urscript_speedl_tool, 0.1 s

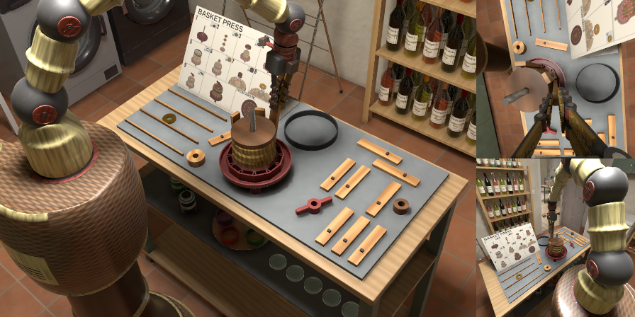R 35 1080 1304, -15 99 -3, 72 13 68, 11. Base. Camera 1315, -5 71 71, 100 7 0

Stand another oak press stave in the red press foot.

speedl(in_tool([-0.014, 0.009, -0.003, 0.00, 0.00, 0.00]), a=5)
rq_move(255)
set_base([0.000, 0.000, 0.00])
